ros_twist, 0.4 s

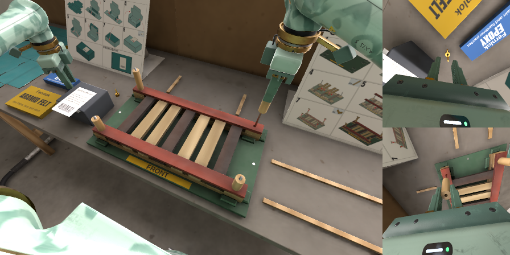R 548 0 1001, -1 1 -100, -100 2 1, 20. L 457 651 884, -1 0 -100, 82 58 -1, 28. Base. Head 25 52. Camera 164 32 1294, 56 26 -79, 42 -91 0

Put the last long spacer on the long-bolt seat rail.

right_twist: {linear: {x: -0.002, y: -0.001, z: -0.022}, angular: {x: 0.00, y: 0.00, z: 0.00}}
right_gripper: {position: 0.000}
left_twist: {linear: {x: 0.000, y: 0.000, z: 0.000}, angular: {x: 0.00, y: 0.00, z: 0.00}}
left_gripper: {position: 0.028}
cmd_vel: {linear: {x: 0.000, y: 0.000}, angular: {z: 0.000}}
head: {pan: 0.00, tilt: 0.00}
